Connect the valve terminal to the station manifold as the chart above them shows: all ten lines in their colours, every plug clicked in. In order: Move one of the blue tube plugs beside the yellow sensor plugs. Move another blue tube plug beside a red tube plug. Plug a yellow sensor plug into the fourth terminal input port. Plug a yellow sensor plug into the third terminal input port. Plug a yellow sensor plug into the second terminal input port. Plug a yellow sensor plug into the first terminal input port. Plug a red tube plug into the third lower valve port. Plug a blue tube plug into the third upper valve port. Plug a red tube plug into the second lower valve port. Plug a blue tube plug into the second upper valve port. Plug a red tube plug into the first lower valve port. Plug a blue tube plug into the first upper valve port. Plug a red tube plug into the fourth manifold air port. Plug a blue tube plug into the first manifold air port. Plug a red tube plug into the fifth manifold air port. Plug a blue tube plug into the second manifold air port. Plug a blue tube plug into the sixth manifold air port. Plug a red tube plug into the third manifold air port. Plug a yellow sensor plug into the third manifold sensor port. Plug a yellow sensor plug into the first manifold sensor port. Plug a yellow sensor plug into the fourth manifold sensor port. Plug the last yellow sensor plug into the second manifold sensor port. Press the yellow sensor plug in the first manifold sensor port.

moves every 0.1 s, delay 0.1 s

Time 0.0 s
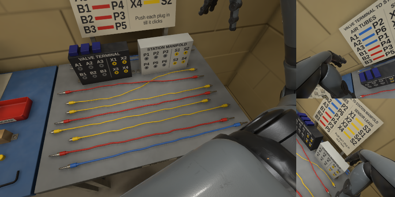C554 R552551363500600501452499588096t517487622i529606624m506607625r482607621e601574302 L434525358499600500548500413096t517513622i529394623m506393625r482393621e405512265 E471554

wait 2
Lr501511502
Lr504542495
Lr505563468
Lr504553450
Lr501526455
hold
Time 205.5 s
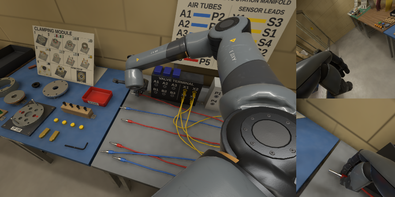C548 R486641385492600502533501594006t516535623i524558625m506560624r486542556e553543340 L362525196499600500599500485022t516472624i525434624m506434624r487460566e418542142 E465548

R499499496500503500500
R499497490499506501500
R498495483499510501500
R498492477499514502500
R499490472498517502500t505523491i499485494m500490495r500501500
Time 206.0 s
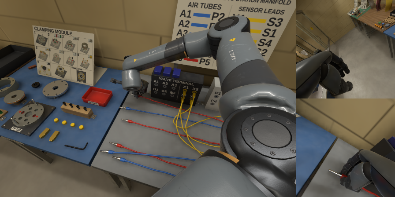C548 R485639378490599503547502588006t516536623i524558625m506560624r486542556e552543340 L362525196499600499599500485022t516472624i525434624m506434624r487460566e418542142 E465548

R501489471498518502500
R503488471498518501500t505526489i499484493m500488495
R505488472498518501500t505529487i499482492m500487494
R508487473498518502500t505531486
R511487474498519502500
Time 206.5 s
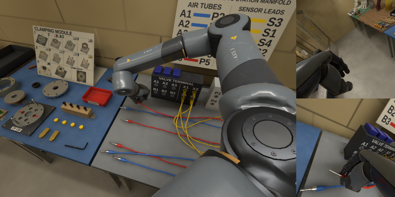C548 R487633363488599503573507568006t516536623i524558625m506559624r486543556e552541340 L362525196499600499599500485022t516472624i525434624m506434624r487460566e418542142 E465548

R514488474498519502500
R516489475498518501500t505531485i498482492m500486493e507495498
R519489478498518501500e509493497
R521491480498519502500
R524494482498519502500
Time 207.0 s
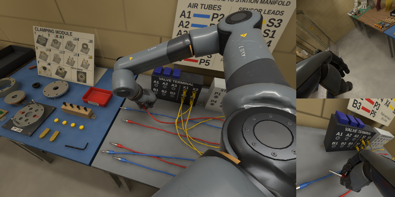C548 R497627350486599505591511539006t516536623i524558625m506559624r486543556e558539338 L362526196499600499599500485022t516472624i525434624m506434624r487460566e418542142 E465548

R527497485498518501500
R529501490498518501500
R530504494498518502500
R529508499499518502500t505528488i499483493m500487494
R528512504499518501500t504522492i499486495m500490496
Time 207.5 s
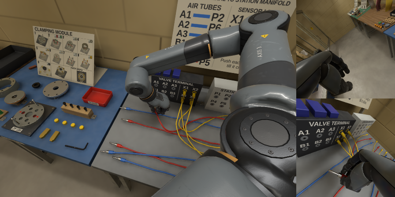C548 R511628345485599508599515506006t516536623i524558625m506559624r486543556e570538333 L362526196499600500599500485022t516472624i525434624m506434624r487460566e418542142 E465548

R526516508498518501500t504523491
R523517511498518502500
R520518513499517502500
R517517514499516501500t504525490i499485494m500489494
R512513511499512501500t505528489i499483494m500487494
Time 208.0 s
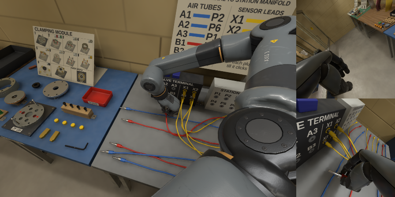C548 R523637351485598510595517473006t516536623i524558625m506559624r486543556e575541331 L362526196499600500599500485022t516472624i525434624m506434624r487460566e418542142 E465548

R507508507499508501500t505530486i499482492m500486493
R503504503t505529487i499482493
Rt504524491i499485494m500489495
hold
hold
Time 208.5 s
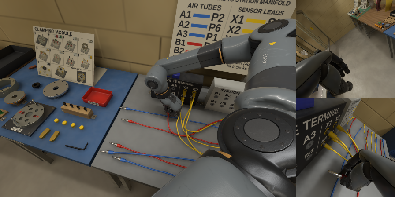C548 R525639353485598510593517466006t515535624i524557625m506559624r486543556e575542331 L362526196499600500599500485022t516472624i525434624m506434624r487460566e418542142 E465548

R501499504501501500500
R502499508500502500500
R504499514500504500500
R505499518500505500500
R506498521500505500500
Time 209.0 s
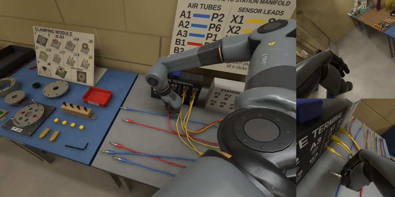C548 R526639358486598511591517461006t515535624i524557625m506559624r486543556e575542331 L362526196499600500599500485022t516472624i525434624m506434624r487460566e418542142 E465548

R506498521500505500500
R505498518500504500500
R504499514500503500500
R503499510
R502500506
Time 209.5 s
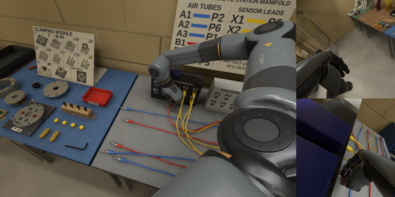C548 R529638367487598512588517456006t515535624i524557625m506559624r486543556e574543332 L362526196499600500599500485022t516472624i525434624m506434624r487460566e418542142 E465548

R501500504
R501500502
hold
hold
hold
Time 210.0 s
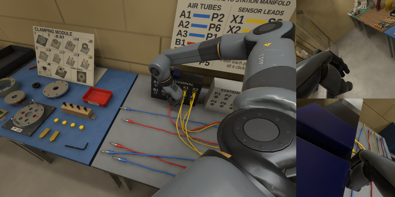C548 R529638368487598512588517456006t515535624i524557625m506559624r486543556e574543332 L362526196499600500599500485022t516472624i525434624m506434624r487460566e418542142 E465548

R501500504
R502500506t503517494i499491497m500493497r500499502
R502500505t502504498i500500499m500500499r500497506
Rt502494500i501508500m500505500r500499506
R500500500502497500500t502493500i501508500m500505500r500498507
